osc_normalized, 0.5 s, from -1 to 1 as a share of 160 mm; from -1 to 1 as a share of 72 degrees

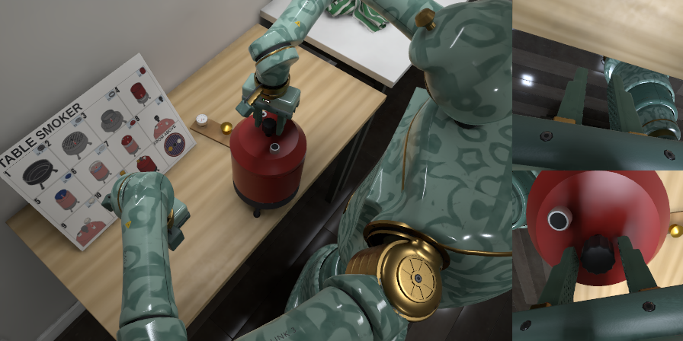R 380 -26 1110, 0 1 -100, 100 6 0, 42. L 424 311 1074, -1 1 -100, -12 -99 -1, 22. Base. Camera 150 464 1812, 24 -45 -86, -88 -48 1

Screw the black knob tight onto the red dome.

[0.000, -0.002, 0.004, 0.003, -0.006, -0.001, 0.64, 0.000, 0.000, 0.000, 0.000, 0.000, 0.000, 0.60, 0.000, 0.000, 0.000]
